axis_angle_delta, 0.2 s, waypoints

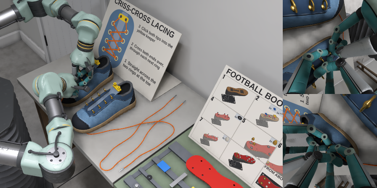R 465 69 86, 37 65 -66, -70 -28 -66, 9, tips 0 24 111, 6 4 144, -5 4 144. L 476 81 92, -32 -12 -94, -75 -58 33, 22, tips 0 -28 102, 12 -7 147, -12 -7 147. Base. Camera 460 -954 1000, 18 69 -70, 97 -26 0

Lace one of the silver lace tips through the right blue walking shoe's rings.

right position: 0.0 0.0 0.0; gripper: 1.4; thumb: 0.0 0.0 0.0; index: -1.6 -0.3 -1.0; middle: 1.5 -0.3 -0.9
left gripper: 0.7; thumb: 0.0 0.1 -0.1; index: -1.0 0.6 -0.4; middle: 0.9 0.6 -0.4
base: 0.0 0.0 0.0
